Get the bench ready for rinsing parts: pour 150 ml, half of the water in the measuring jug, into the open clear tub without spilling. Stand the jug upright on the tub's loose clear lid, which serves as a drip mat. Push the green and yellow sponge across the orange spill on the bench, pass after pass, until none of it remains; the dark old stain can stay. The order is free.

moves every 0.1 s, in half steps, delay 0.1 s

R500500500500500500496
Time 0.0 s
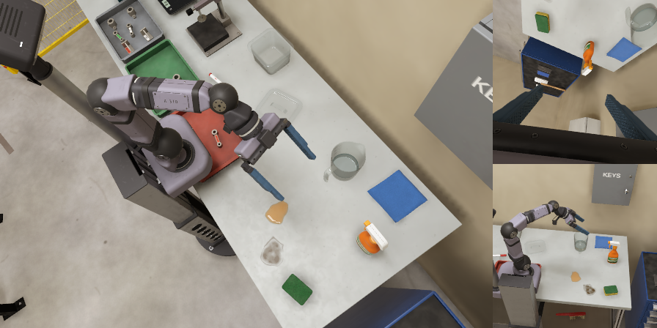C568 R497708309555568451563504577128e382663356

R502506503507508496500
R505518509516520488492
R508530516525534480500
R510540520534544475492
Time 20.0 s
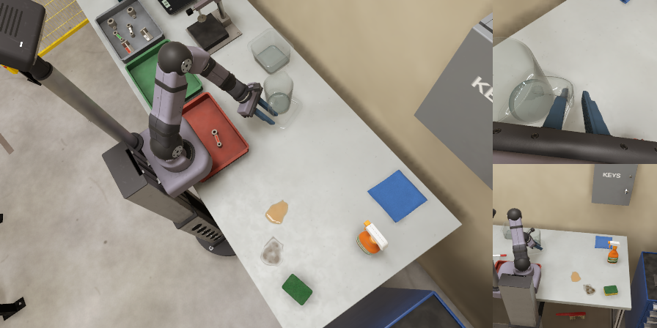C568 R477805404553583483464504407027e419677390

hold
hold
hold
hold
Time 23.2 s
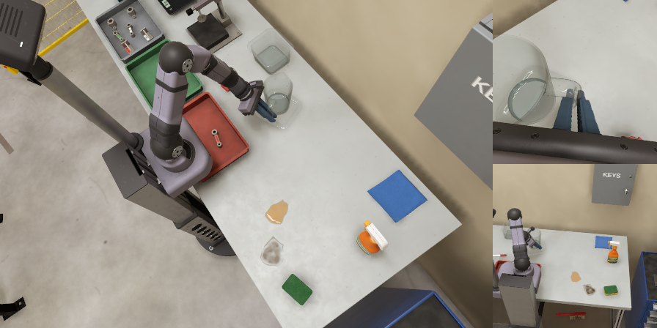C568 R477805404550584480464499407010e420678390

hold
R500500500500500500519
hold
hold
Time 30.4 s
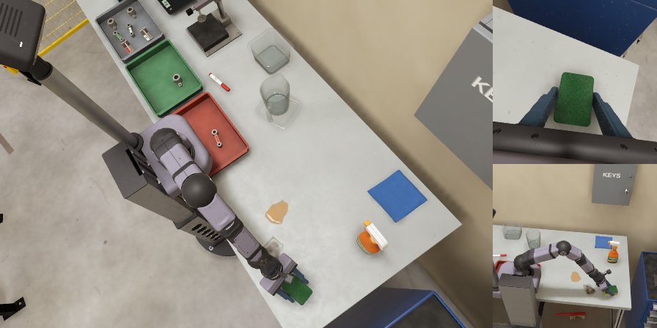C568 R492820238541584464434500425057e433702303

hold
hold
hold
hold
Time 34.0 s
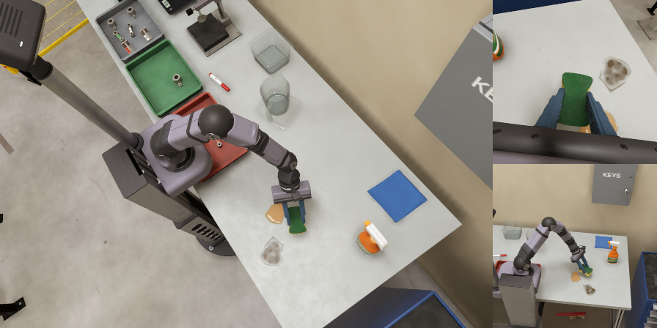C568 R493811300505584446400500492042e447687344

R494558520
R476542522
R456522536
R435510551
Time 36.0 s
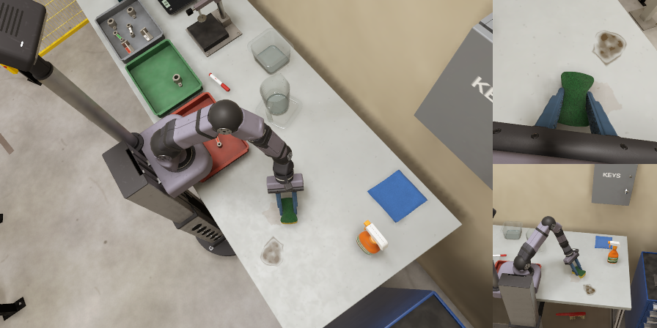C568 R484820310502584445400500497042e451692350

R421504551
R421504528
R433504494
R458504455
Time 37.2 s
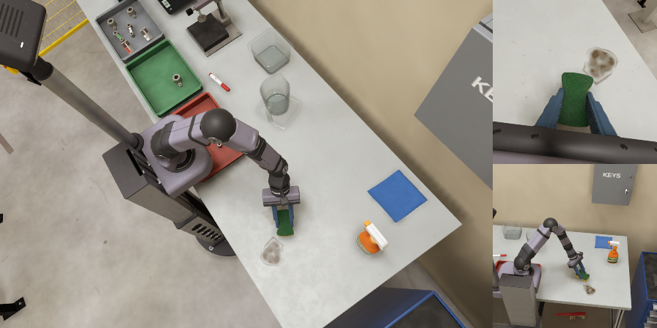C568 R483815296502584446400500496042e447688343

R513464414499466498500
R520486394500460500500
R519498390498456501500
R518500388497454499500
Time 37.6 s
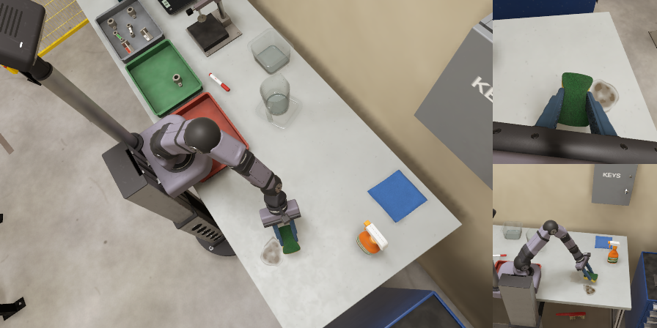C568 R486808274518584449406500467042e438684330

R516502389499456498500
R516502389500456500500
R516502396500458500500
R514502416499466498500
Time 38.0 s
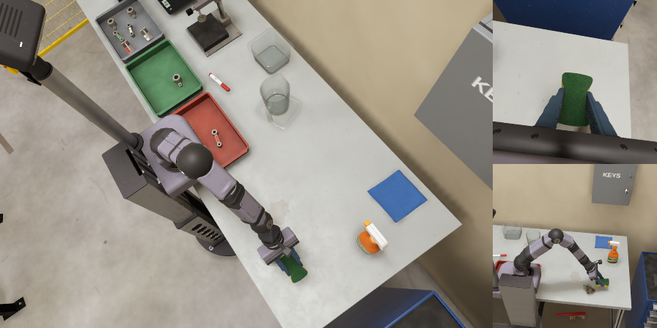C568 R489809254532584456419500441042e434687318

R511502434499474498500
R510504444498478501500
R508518460498484501500
R507532477500492500500
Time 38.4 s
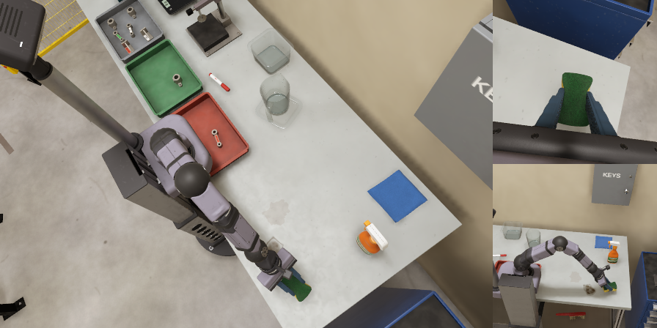C568 R491810240540584463432500427042e431693308

R505526490
hold
hold
hold
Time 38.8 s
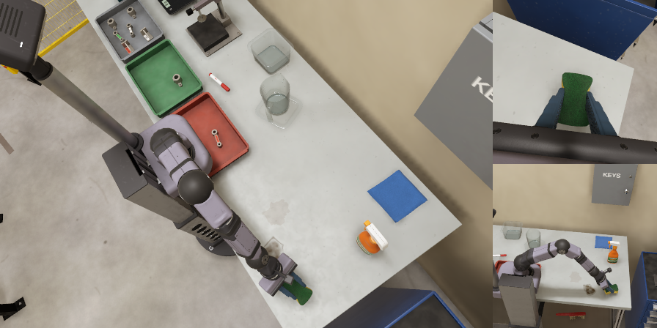C568 R492815238541584464434500425042e431698304

R500510500
R500520500
R500524500
R500522500500500500540
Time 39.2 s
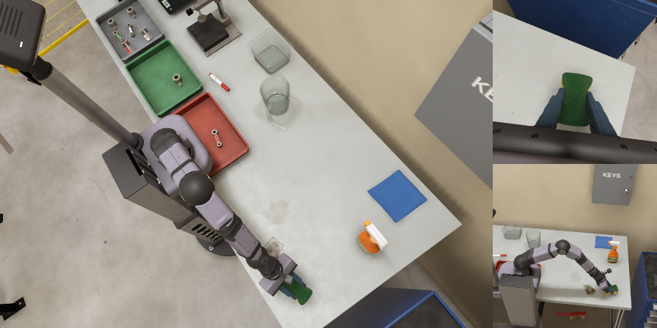C568 R492817238541584464433500425042e432699304

R500514500500500500540
R500504500500500500540
R500500500500500500514
hold
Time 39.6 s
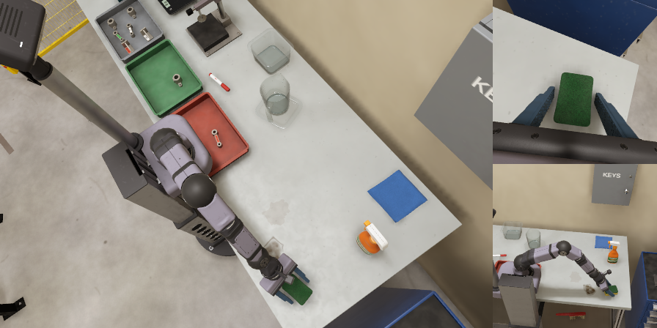C568 R492820238540584464433500425086e433702303

hold
R500496500
R498476504
R494454506
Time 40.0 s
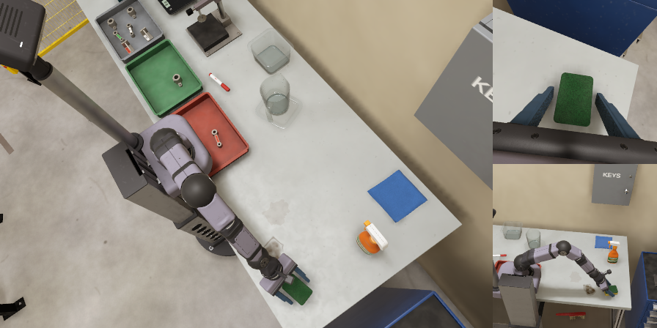C568 R491818238541584464433500425086e432700303

R489434509
R484426512500500500500
R478420518
R472416524
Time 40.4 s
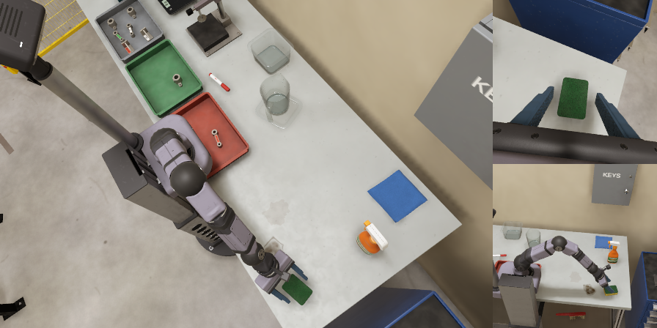C568 R489804240541584464434500425086e428692308

R471418525
R474426523
R480442517
R486458511
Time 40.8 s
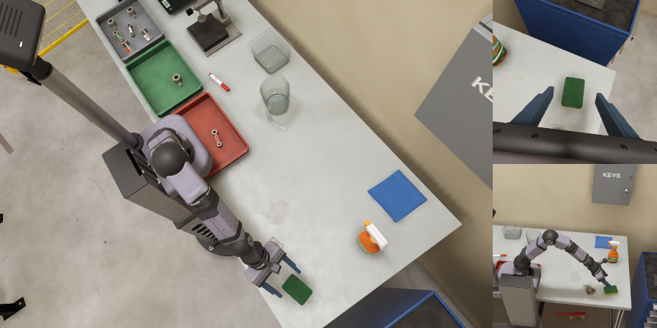C568 R484787245541584464434500425086e421679317

R491478505
hold
hold
hold
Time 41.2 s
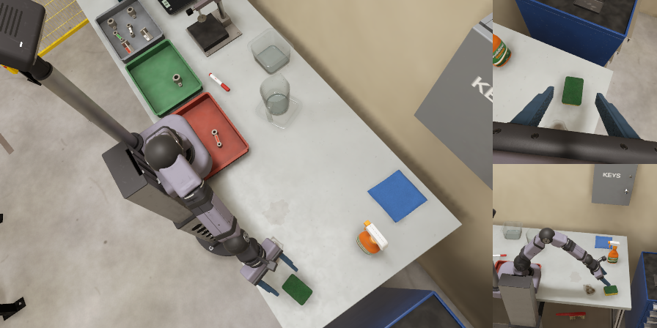C568 R482783246541584464433500425086e418676320

hold
hold
hold
hold
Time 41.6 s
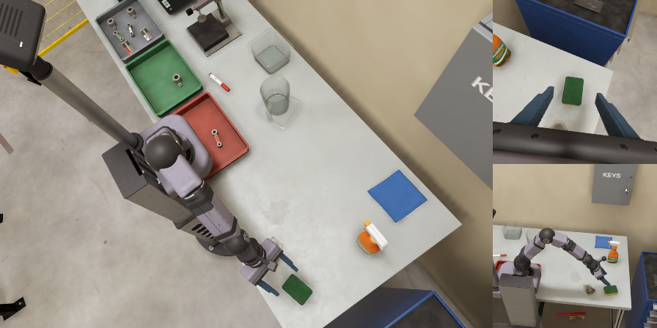C568 R482783246541584464434500425086e418676320

hold
hold
hold
hold
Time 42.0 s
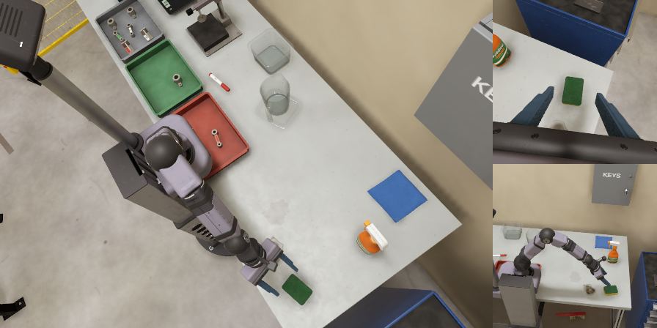C568 R482783246541584464434500425086e418676320

hold
hold
hold
hold
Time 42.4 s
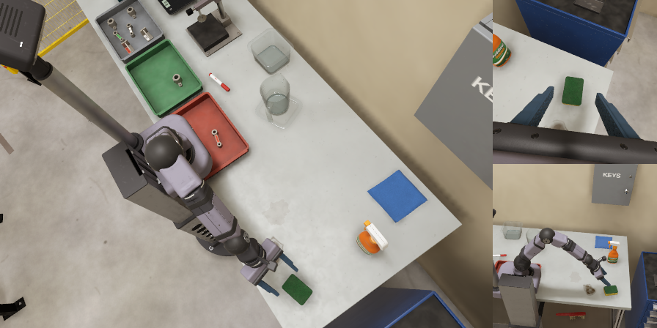C568 R482783246541584464434500425086e418676320

hold
hold
hold
hold
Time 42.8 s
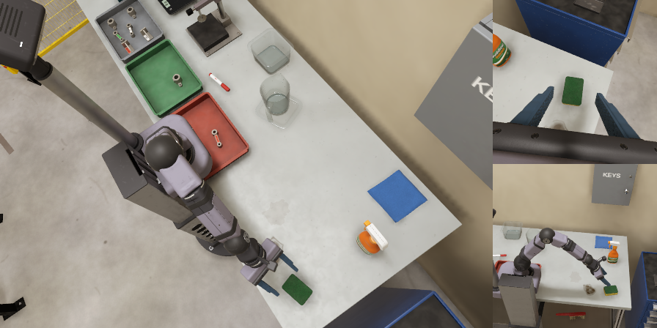C568 R482783246541584464434500425086e418676320

done
